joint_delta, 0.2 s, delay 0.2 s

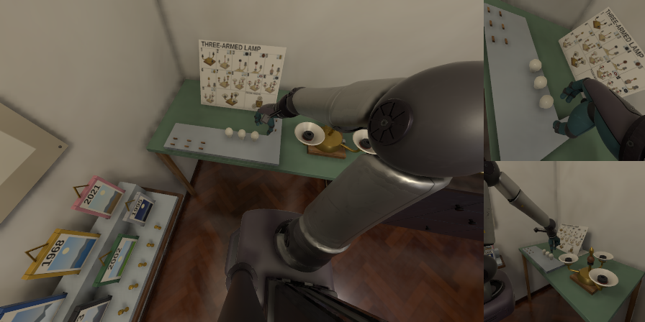R joints 0 12 9 114 40 28 -65, 487 138 899, 0 0 -100, 74 67 0, 48, tips 15 16 124, 24 78 125, 6 78 125, -10 40 66, -21 39 59. Torso joints 558. Base. Camera 7 164 1427, 49 7 -87, 14 -99 0

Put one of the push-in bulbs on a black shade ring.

R483547530487517473464499t500500500i500500500r500500500l501500499 B500500500
